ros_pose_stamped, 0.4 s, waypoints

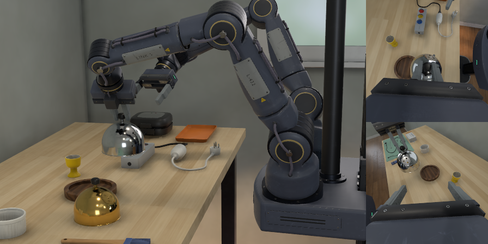R 544 -47 236, 25 79 -56, 94 -34 -6, 110. L 521 187 236, 6 -61 -79, -99 -10 0, 21. Camera -90 1633 575, 28 -93 -22, -96 -29 -2
right_pose: {position: {x: 0.5435, y: -0.0471, z: 0.2355}, orientation: {x: -0.731, y: -0.494, z: -0.369, w: 0.293}}
right_gripper: {position: 0.1100}
left_pose: {position: {x: 0.5212, y: 0.1872, z: 0.2362}, orientation: {x: 0.703, y: -0.632, z: 0.240, w: 0.219}}
left_gripper: {position: 0.0215}

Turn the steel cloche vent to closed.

right_pose: {position: {x: 0.5945, y: 0.0148, z: 0.1808}, orientation: {x: -0.699, y: -0.584, z: -0.309, w: 0.274}}
left_pose: {position: {x: 0.6174, y: 0.1833, z: 0.2245}, orientation: {x: 0.727, y: -0.605, z: 0.251, w: 0.208}}
left_gripper: {position: 0.0000}
